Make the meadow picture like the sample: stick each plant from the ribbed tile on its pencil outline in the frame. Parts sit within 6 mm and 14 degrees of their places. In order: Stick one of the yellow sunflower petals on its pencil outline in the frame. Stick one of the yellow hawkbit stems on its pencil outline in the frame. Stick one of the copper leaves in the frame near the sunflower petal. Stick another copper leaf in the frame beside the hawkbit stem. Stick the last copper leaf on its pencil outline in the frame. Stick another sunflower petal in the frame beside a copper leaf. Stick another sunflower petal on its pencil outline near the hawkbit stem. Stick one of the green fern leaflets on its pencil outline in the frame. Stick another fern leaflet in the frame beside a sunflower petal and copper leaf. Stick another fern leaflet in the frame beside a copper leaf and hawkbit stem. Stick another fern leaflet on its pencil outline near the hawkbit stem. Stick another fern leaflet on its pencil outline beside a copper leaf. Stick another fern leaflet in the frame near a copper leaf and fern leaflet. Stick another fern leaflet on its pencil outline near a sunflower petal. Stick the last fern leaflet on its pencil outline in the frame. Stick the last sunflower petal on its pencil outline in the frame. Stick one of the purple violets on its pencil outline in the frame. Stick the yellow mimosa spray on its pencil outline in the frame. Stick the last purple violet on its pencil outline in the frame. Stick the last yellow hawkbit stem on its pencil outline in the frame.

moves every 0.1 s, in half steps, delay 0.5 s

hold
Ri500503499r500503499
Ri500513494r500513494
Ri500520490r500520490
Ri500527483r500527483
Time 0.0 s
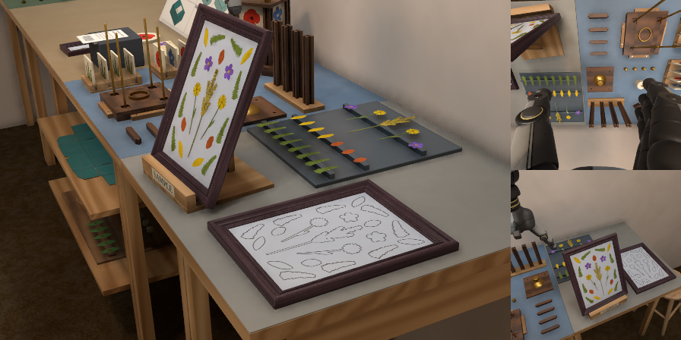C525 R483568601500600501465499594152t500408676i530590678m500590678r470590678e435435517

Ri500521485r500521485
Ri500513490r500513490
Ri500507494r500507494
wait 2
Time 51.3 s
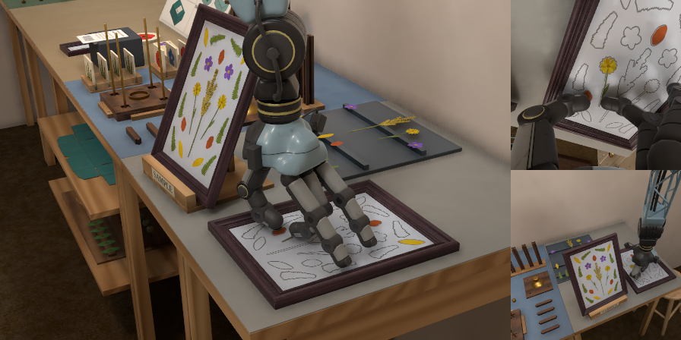C525 R510630484504600497575495434017t500478658i530622659m500519660r470622660e464454492

Rt500500501
hold
R500504500
hold
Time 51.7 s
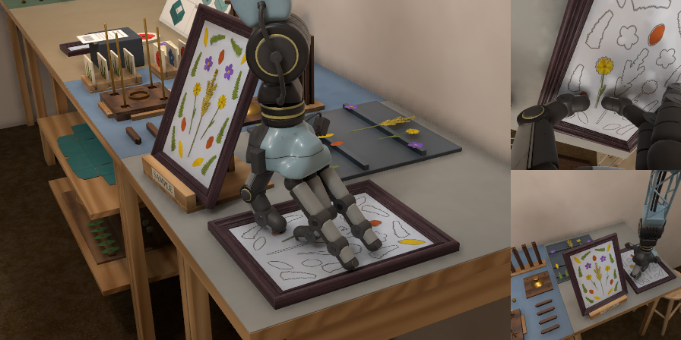C525 R510631484504600497575495434017t500478657i530622660m500519660r470624658e465455491

hold
R502496502t500499502
R505486507
R518474521500504500500t500500501
R531464537500508500500t500500499
R545464557500510500500
R552470576500514502500
R552476586500516502500
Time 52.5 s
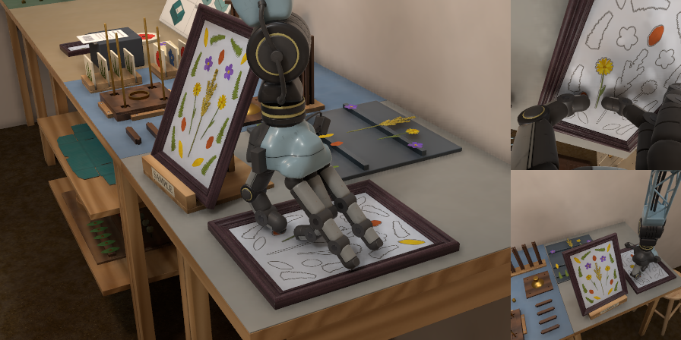C525 R511630484504600497575495434018t500478659i530622659m500519660r470624657e464454492

R549480591500518500500
R545484591500518500500
R540488596502518502500
R534492597502518502500
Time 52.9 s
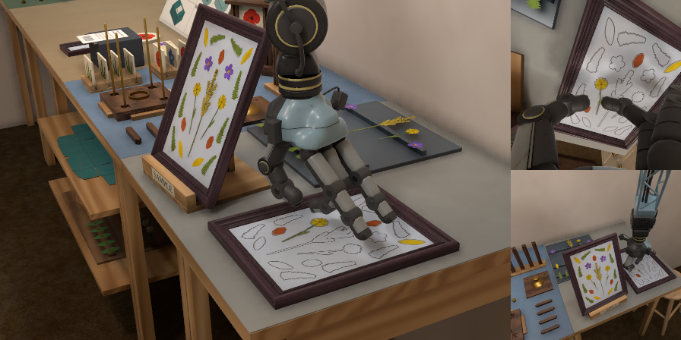C525 R519623496503600497569496428018t500478658i530622659m500519660r470624657e461453502

R531492600502520500500
R525496601502518500500
R521500602502516500500
R514508597502516500500
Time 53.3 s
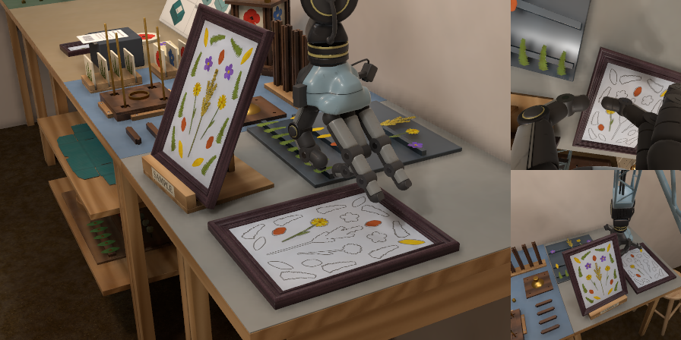C525 R529619516501600498559497419018t500478658i530622659m500519660r470624657e459457516

R507512592502514500500
R502520575502510500500
R500522553
R499522527
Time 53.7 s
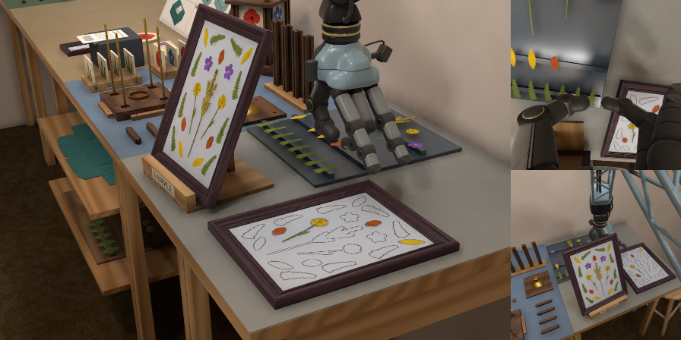C525 R534618539500600499547499412018t500478658i530622659m500519660r470624657e457463529

R500514510
R500508502
R500502500500502500500
hold
